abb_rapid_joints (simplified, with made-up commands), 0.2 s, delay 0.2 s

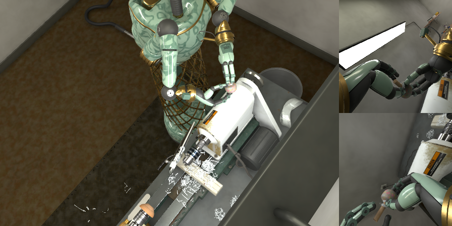R joints 159 -12 -40 118 99 -86 23, 432 -146 1280, 40 88 24, 56 -3 -83, 22, tips 13 20 105, 18 55 106, 3 55 105. L joints 149 7 72 89 86 36 -107, 416 -127 1320, 42 -38 -82, -70 45 -56, 30, tips 12 -18 104, 17 -61 105, 4 -61 105. Torso joints 771. Camera 756 -564 2282, -38 20 -90, 71 69 -14
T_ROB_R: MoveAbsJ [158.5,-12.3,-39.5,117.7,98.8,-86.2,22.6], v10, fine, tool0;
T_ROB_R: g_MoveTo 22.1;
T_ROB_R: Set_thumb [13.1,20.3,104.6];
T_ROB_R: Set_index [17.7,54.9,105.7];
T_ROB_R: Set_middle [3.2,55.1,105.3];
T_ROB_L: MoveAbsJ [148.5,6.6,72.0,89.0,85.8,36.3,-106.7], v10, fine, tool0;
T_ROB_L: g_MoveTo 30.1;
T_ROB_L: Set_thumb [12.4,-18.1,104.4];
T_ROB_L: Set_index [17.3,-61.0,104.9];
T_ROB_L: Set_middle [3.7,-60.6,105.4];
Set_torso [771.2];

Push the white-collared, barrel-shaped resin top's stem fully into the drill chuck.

T_ROB_R: MoveAbsJ [158.2,-11.8,-39.7,117.5,98.7,-86.2,22.2], v20, fine, tool0;
T_ROB_R: g_MoveTo 7.1;
T_ROB_R: Set_thumb [13.7,32.2,102.5];
T_ROB_R: Set_index [17.3,47.2,103.7];
T_ROB_R: Set_middle [3.5,50.8,104.2];
T_ROB_L: MoveAbsJ [150.1,10.9,74.6,88.8,92.2,39.1,-114.6], v150, fine, tool0;
T_ROB_L: g_MoveTo 30.0;
T_ROB_L: Set_thumb [12.4,-18.2,104.4];
T_ROB_L: Set_index [17.3,-61.3,104.9];
T_ROB_L: Set_middle [3.7,-60.7,105.4];
